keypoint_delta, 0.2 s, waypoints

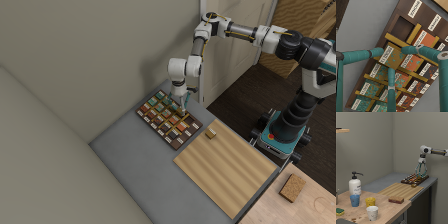R -49 1076 618, -1 99 -15, -73 -11 -68, 40, tips 0 -24 198, 24 13 199, -24 13 199. Base. Camera 1145, -10 87 49, 99 11 0

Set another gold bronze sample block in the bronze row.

R501510498487498492509501511t500506499i486495496m515495496 B500500500
